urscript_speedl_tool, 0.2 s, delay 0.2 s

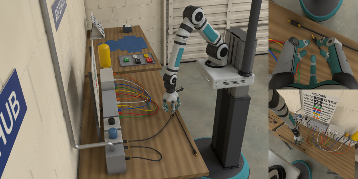R 200 1046 1573, 6 99 12, -39 13 -91, 45, tips 0 -30 147, 28 -10 147, 17 25 147, -18 25 146, -29 -9 146. Base. Camera 1118, -3 49 87, 100 5 0

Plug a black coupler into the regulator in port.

speedl(in_tool([0.022, 0.031, 0.088, 0.01, 0.02, 0.13]), a=5)
rq_move(183)
set_thumb([0.000, 0.000, 0.000])
set_index([0.000, 0.000, 0.000])
set_middle([0.000, 0.000, 0.000])
set_ring([0.000, 0.000, 0.000])
set_little([0.000, 0.000, 0.000])
set_base([0.000, 0.000, 0.00])
